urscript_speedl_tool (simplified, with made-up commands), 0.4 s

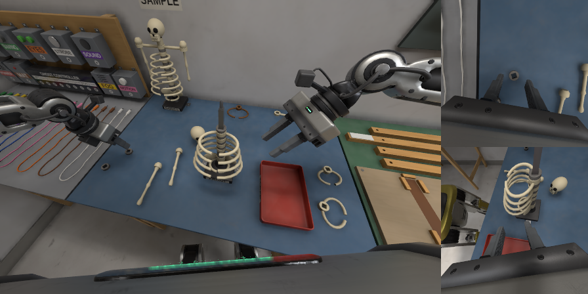R 125 283 224, -64 76 -12, -19 0 98, 42. L -360 410 326, 9 97 24, 94 0 -33, 46. Base. Head -4 53. Camera 472, 0 80 60, 100 0 0

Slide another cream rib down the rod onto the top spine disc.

right: speedl(in_tool([-0.150, -0.087, -0.009, 0.45, 0.00, -0.53]), a=5)
right: rq_move(167)
left: speedl(in_tool([0.000, 0.000, 0.000, 0.00, 0.00, 0.00]), a=5)
left: rq_move(149)
set_base([0.000, 0.000, 0.000])
set_head([0.00, 0.00])
